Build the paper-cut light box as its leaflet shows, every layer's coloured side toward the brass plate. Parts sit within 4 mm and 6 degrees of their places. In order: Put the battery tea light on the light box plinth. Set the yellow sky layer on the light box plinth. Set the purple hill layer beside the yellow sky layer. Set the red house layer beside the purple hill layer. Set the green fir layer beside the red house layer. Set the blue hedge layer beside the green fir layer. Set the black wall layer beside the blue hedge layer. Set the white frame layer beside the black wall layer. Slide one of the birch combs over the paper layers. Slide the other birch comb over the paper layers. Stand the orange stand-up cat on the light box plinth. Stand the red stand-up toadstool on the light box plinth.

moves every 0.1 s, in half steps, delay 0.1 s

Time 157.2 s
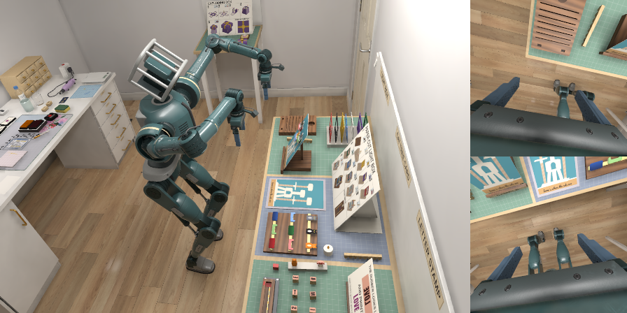C540 R473750574500600500482500402110e434704511 L512762684501600500482500402110e446697719

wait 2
L500498504500498500500
L499496510500496498500
L498492518498492498500
L497490524498490498500
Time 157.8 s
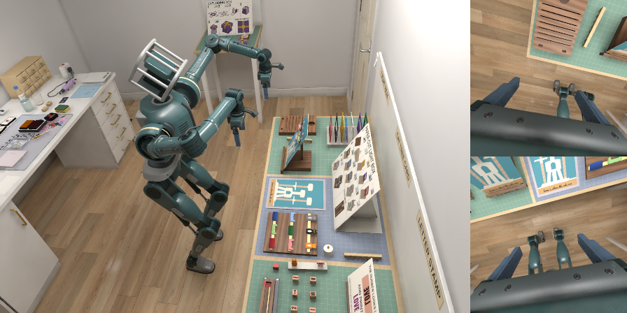C540 R473750574500600500482500402110e434704511 L512761685502600500484500401110e445697719

L497488530498488496500
L494488534498486496500e474498517
L492486539498482496500e472498519
L491486543496480496500e467502523
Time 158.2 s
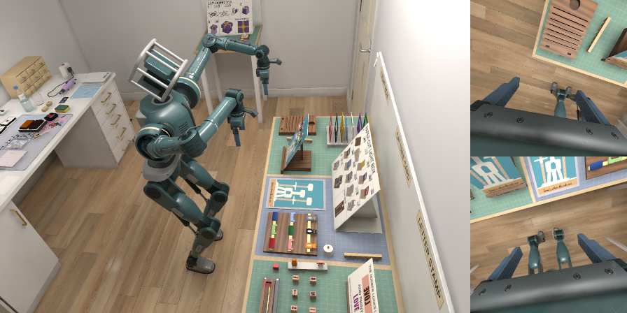C540 R473750574500600500482500402110e434704511 L511759692505600498494499400110e441697723

L489486547495478493500e465508526
L487488549493476493500e463512530
L485490549492474495500e461516530
L483494548490474495500e461520530
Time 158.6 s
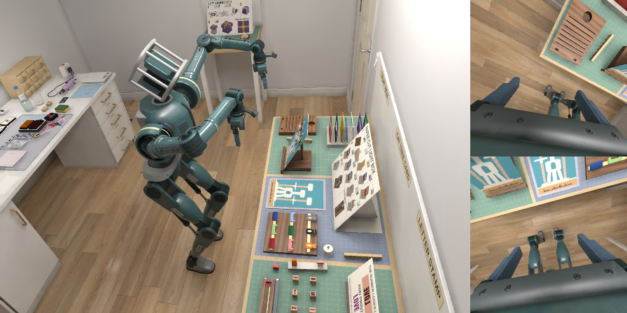C540 R473750574500600500482500402110e434704511 L508756702510599495511494401110e433699729

L481500546488474495500e460528532
L482504540486474497500e463532530
L480508536486472499500e465538528
L483512528484474498500e467544529
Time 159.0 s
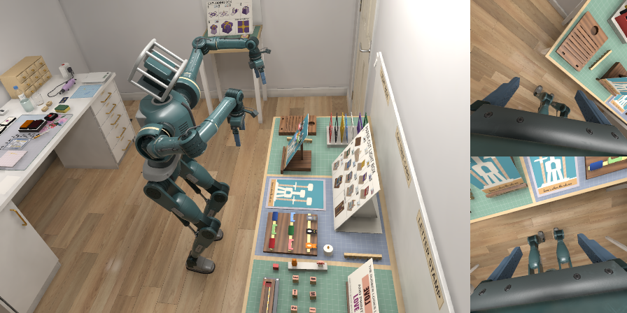C540 R473750574500600500482500402110e434704511 L504756712514598488530484406110e425705736

L484518520482476498500e469548527
L487522513480476500500
L490526503480478502500
L493526493480482502500e490556515
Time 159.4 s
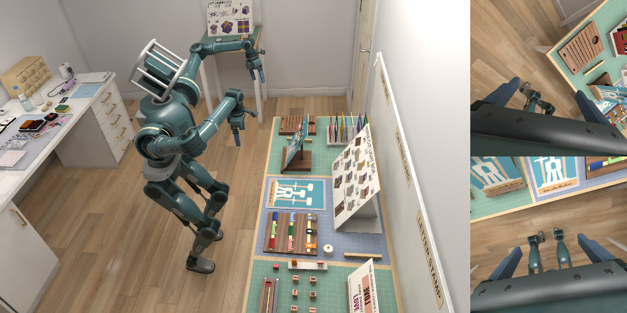C540 R473750574500600500482500402110e434704511 L501760716518596477546471416110e418715742

L493526487481484504500e497556512
L496526481483484506500e501554508
L498526478485486508500e508548505
L501524476487490511500e516544502
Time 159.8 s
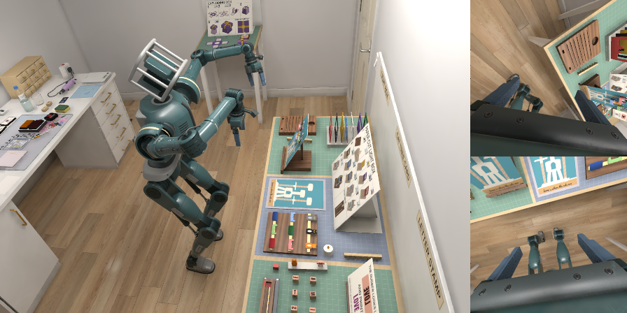C540 R473750574500600500482500402110e434704511 L500766712519592466557462427110e417727744

L501520474489492513500
L501518470491492513500
Re500502500 L503516468493494513500e525526495
L504512464495496513500e529520491
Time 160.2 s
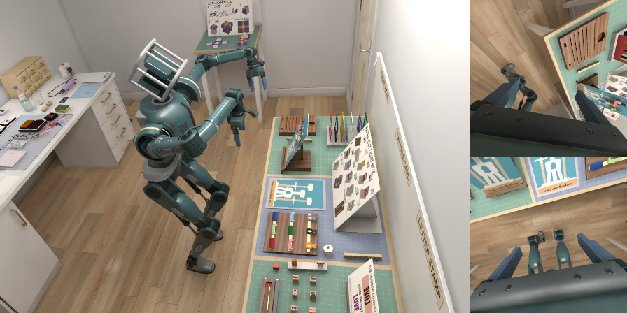C540 R473750574500600500482500402110e434704511 L500770707512591460565462434110e421736744

L506506458497496514500e535518492
L508504459501498512500e537512490
L508500463503500510500e536506488
L508494463503500508500e536500488
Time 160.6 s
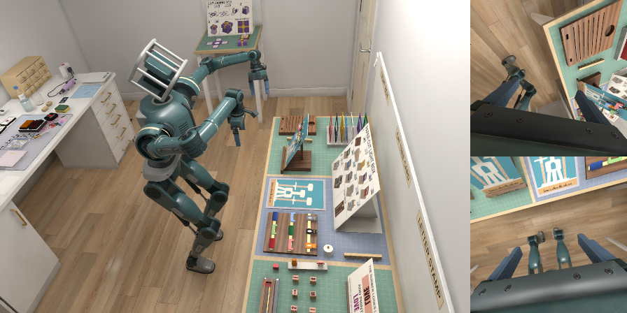C540 R473750574500600500482500402110e434704511 L502772698505591459570467436110e428739742

L508492465505500509500e538494486
L510488467509500509500e538490484
L509484471511498507500e536484484
Re498498498 L509482475512498505500e530480485
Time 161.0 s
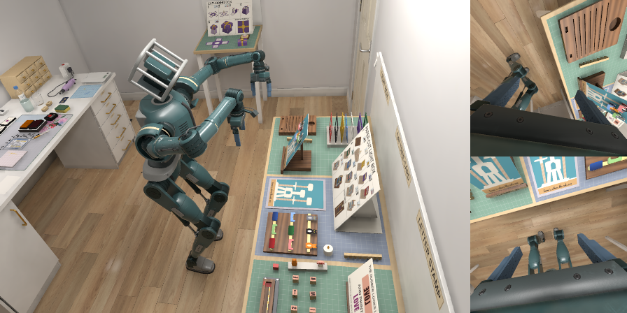C540 R473750574500600500482500402110e434704511 L503770691499593464572475435110e436738738

Re498502500 L506480479514498503500e528476485
L506476483514498503500e526472483
L505474487516498502500e526470483
L507476491516496502500e522470484
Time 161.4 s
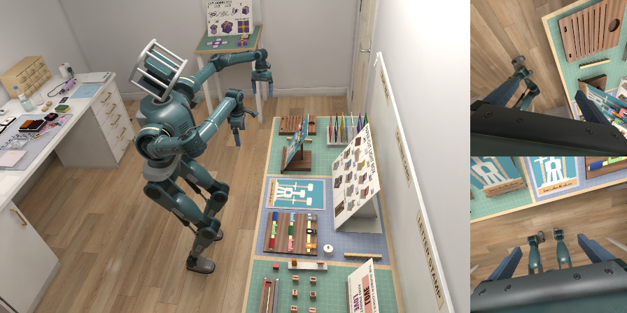C540 R473750574500600500482500402110e434704511 L505765687496596473574484434110e442733735

L505476492516496502500e513468487
L504474496514494500500e513470487
L504474500514494498500e507472491
L504476502514494500500e509472489
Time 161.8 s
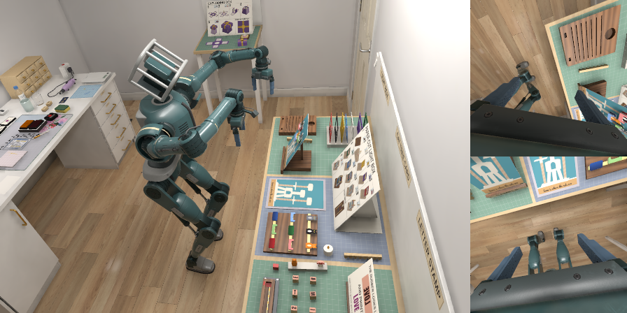C540 R473750574500600500482500402110e434704511 L506759685497599484576492436110e446727732

L502478504514494500500e505472490
L502478502512494497500e505474490
L502480504510494497500e503476492
L502482504508494499500e501480494
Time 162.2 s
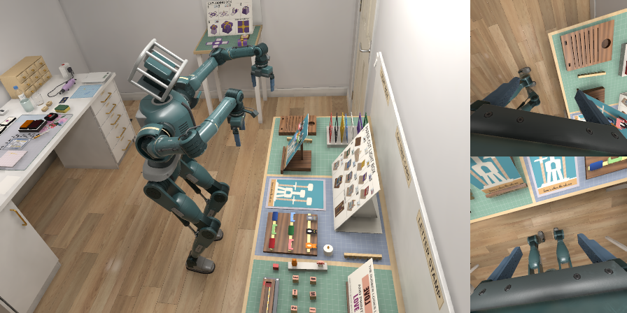C540 R473750574500600500482500402110e434704511 L506755686499600494579497439110e447721730

L502484504508496499500e501482494
L500488504506498499500e500486496
L500492504504498498500
L500494502
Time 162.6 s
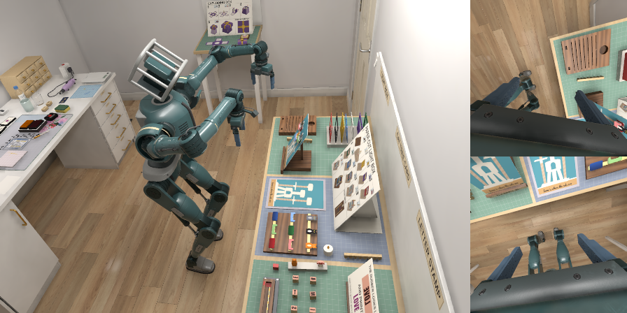C540 R473750574500600500482500402110e434704511 L506751687500600499581499441110e447717728

L500498500502498500500
hold
L500500500
hold
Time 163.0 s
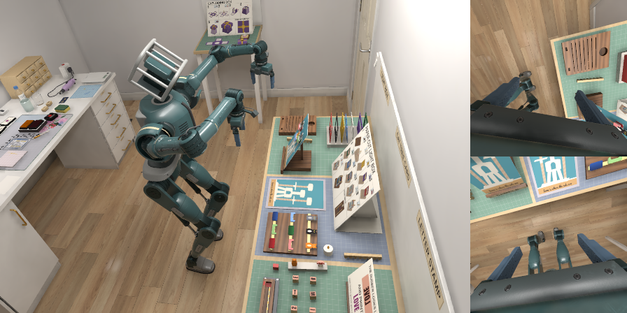C540 R473750574500600500482500402110e434704511 L506751687500600500581500442110e447716728

hold
B501500498
B503500492
B507499483
B511498474
B515498465
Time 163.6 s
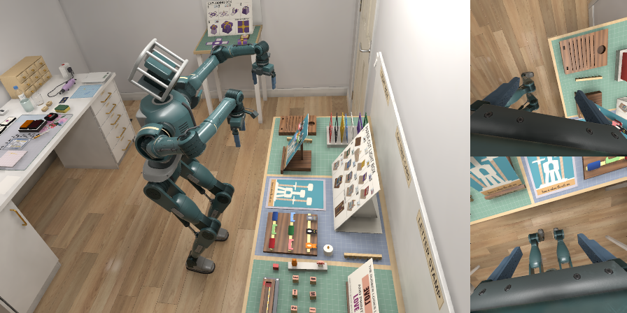C540 R473750572500600500479500402110e433704509 L509751684500600500580500440110e451716726

B518497457
B522497449
B524496442
B527495435
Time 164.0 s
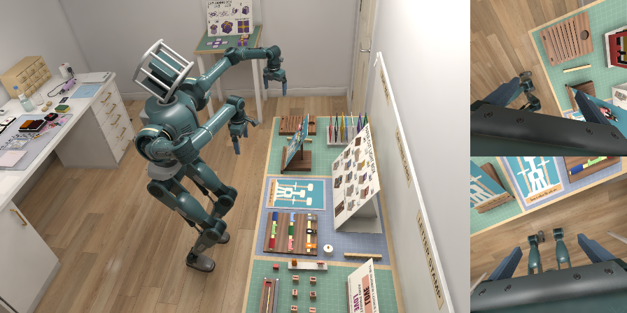C540 R474750557500600500468500405110e426704501 L524751664500600500572500430110e472716713

B529495430
B531495426
B532494423
L500500500 B533493420
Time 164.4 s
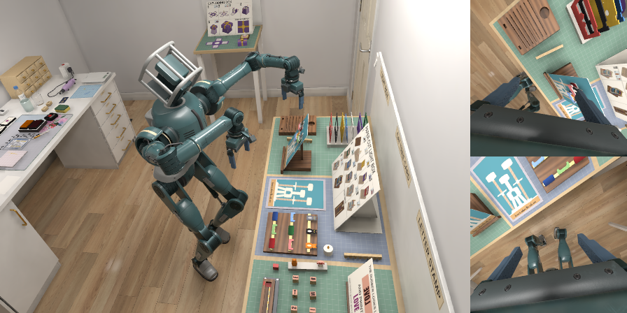C540 R472750534500600500449500414110e413704488 L543751628500600500556500417110e501716687

B534493418
B535494417
B534494417
B534494419
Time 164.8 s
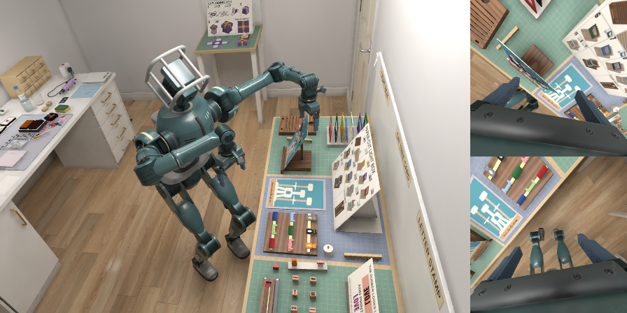C540 R463750507500600500429500429110e395704477 L554751582500600500534500406110e529716649

B533494421
B531494425
B529494429
B527495434
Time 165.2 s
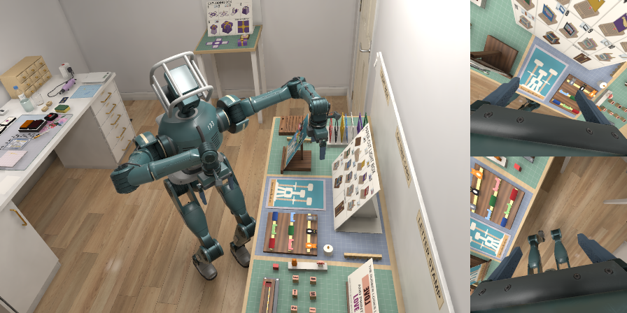C540 R449750484500600500415500448110e375704471 L555751535500600500511500401110e546716607

B525496440
B522497447
B519497454
B516498462
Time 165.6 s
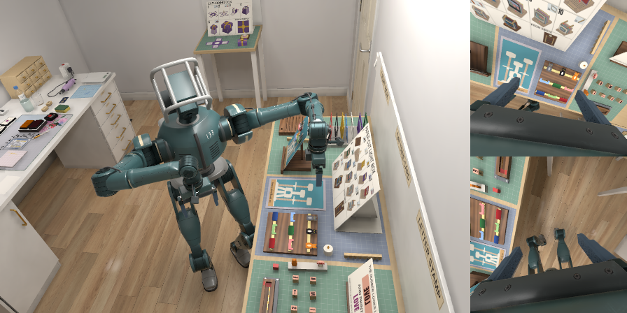C540 R434750469500600500407500464110e359704470 L548751500500600500493500400110e552716572

B512498471
B508499480
B505500489
hold
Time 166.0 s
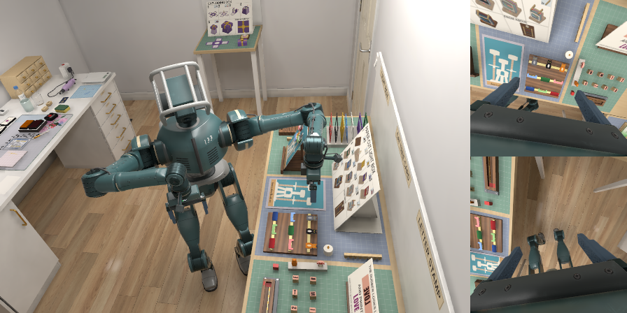C540 R425750463500600501404500473110e351704471 L541751483500600500483500401110e552716554

hold
hold
hold
hold
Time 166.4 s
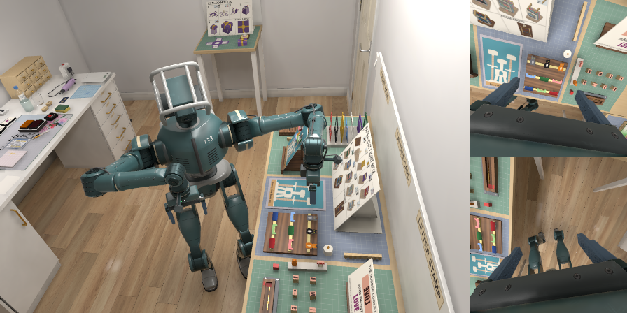C540 R425750463500600500404500474110e351704470 L541751482500600500483500401110e552716553

hold
hold
L507528489500500500460
L515560475500500500460
L520584466500500500460
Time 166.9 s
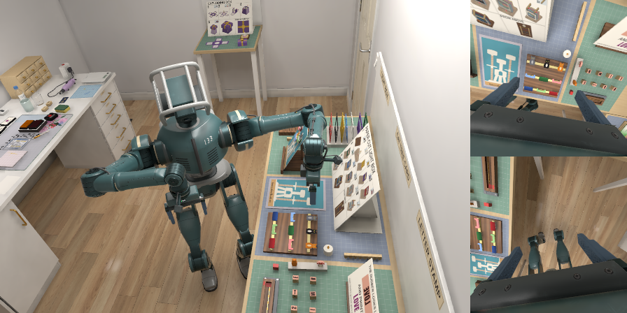C540 R425750463500600500404500474110e351704470 L542753481500600500483500401108e553717553

L520590462500500500461
L522594460
L522596460e495522471
L522596460e492520465
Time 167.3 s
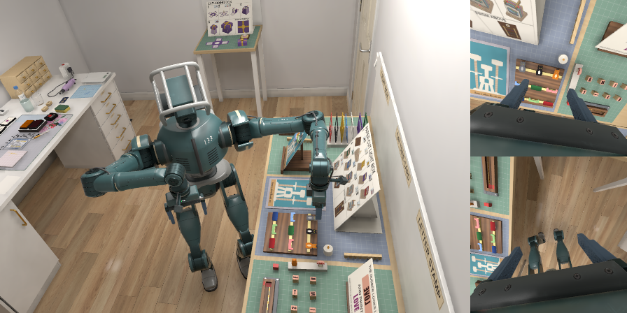C540 R425750463500600500404500474110e351704470 L546772473500600501483501401072e552723547

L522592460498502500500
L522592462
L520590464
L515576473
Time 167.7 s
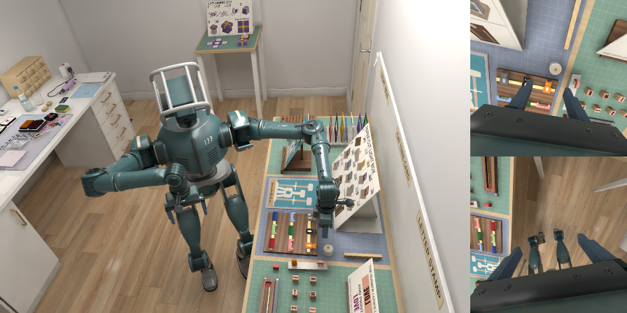C540 R425750463500600500404500474110e351704471 L551792465500600500482500402060e550728539

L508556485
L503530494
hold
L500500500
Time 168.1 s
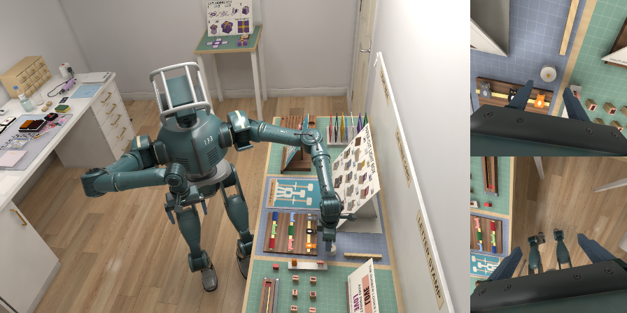C540 R425750463500600500404500474110e351704471 L553805461500600500482500402060e548734534

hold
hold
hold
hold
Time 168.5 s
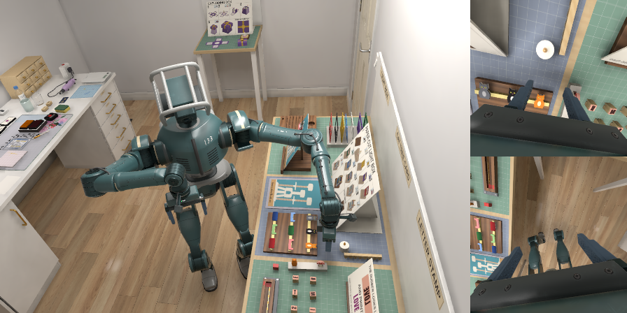C540 R425750463500600500404500474110e351704471 L553805461500600500482500402060e548734534

hold
L536502504
L567506509e500504498
L575508512e500506496
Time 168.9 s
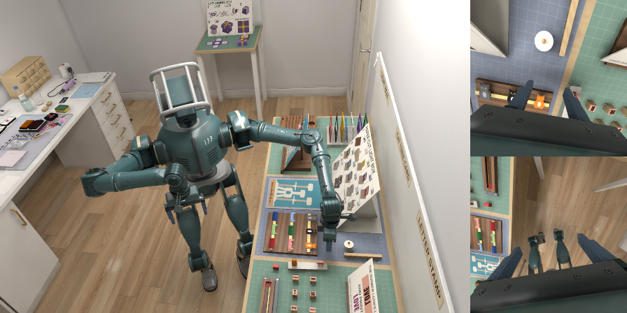C540 R425750463500600500404500474110e351704471 L556805461500600500482500402060e548734534

L563504509e496504496
L538502506500500500500
hold
hold
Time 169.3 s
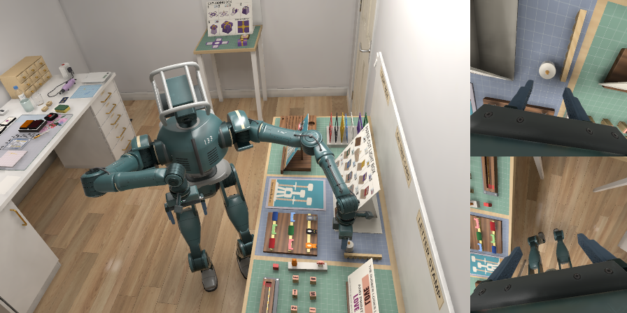C540 R425750463500600500404500474110e351704470 L569806463500600500482500402060e548735533

hold
hold
hold
hold
L502498500500510500500
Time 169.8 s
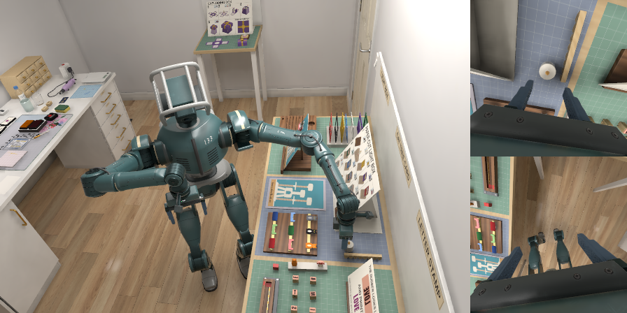C540 R425750463500600500404500474110e351704470 L569806463500600500482500402060e548735533

L504498500500520500500
L506498501500528500500
L508496501500534500500
L508496501500536500500
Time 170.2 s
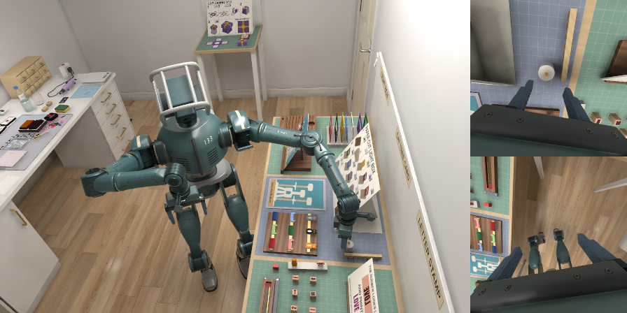C540 R425750463500600500404500474110e351704470 L570806463500600500467500406060e548735533

L506496501500534500500
L506498501500534502500
L508496501500534502500
L508496501500534500500
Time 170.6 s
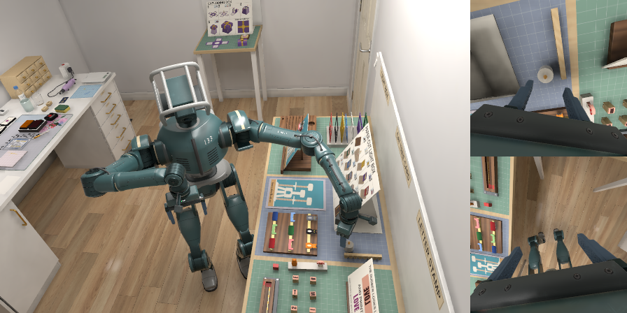C540 R425750463500600500404500474110e351704470 L571805463500600500443500418060e548736533

L506498501500534498500
L506498501500536500500
L508498501500534500500
Re498500500 L508498501500534500500e498494496
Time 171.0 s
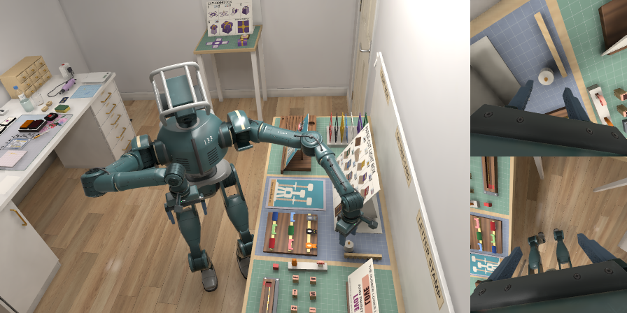C540 R425750463500600500404500474110e351704470 L573804464500600500424500435060e548736533

L506498501500534500500
L506498499500534500500
L506502501500532500500
L504510500500524500500
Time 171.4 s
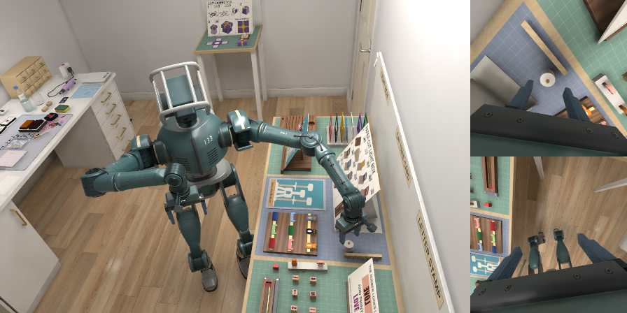C540 R425750463500600500404500474110e351704470 L574804464500600500410500456060e548736533

L504516500500516500500
L502514500500508500500
hold
hold
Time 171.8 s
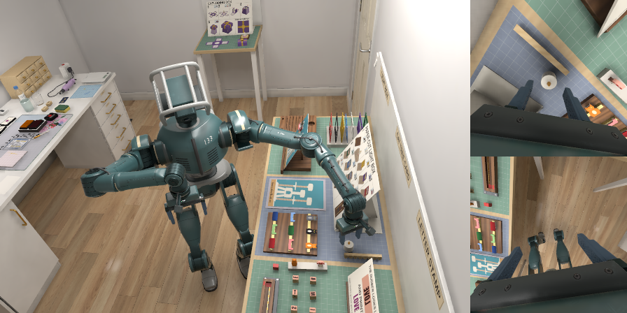C540 R425750463500600500404500474110e351704470 L575807464500600500406500466060e547737532

hold
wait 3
L498516500
L498532500
L498536500
